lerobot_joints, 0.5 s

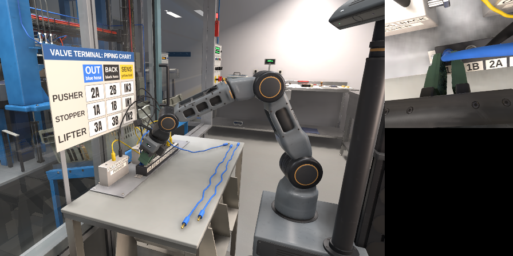R joints -18 20 96 -15 35 27, 593 147 66, 51 1 -86, 2 -100 0, 11. Torso joints 297. Base. Camera 139 861 408, 34 -90 -26, -93 -36 1
{"j1.pos": -18.3, "j2.pos": 20.1, "j3.pos": 96.0, "j4.pos": -15.3, "j5.pos": 35.2, "j6.pos": 27.3, "grip.pos": 12, "t1.pos": 297.4, "forward.pos": 0.0, "left.pos": 0.0, "turn_left.pos": 0.0}

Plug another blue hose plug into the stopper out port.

{"j1.pos": -18.5, "j2.pos": 19.0, "j3.pos": 96.4, "j4.pos": -15.1, "j5.pos": 35.9, "j6.pos": 27.2, "grip.pos": 28, "t1.pos": 297.5, "forward.pos": 0.0, "left.pos": 0.0, "turn_left.pos": 0.0}
